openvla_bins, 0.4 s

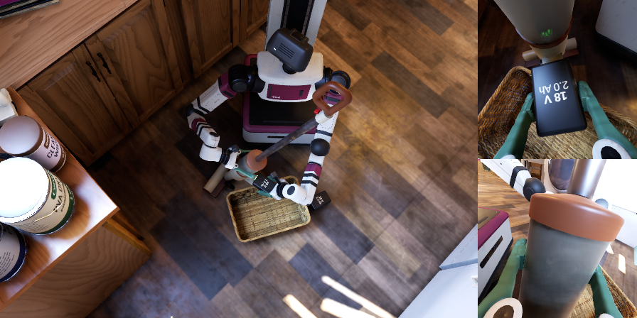R 66 22 1966, 94 25 23, -18 94 -28, 97. L 125 123 2059, -54 -10 83, 56 -78 27, 66. Camera 2190, 1 -32 -95

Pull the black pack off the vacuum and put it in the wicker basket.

129 128 128 128 128 128 226 132 126 114 128 128 127 143
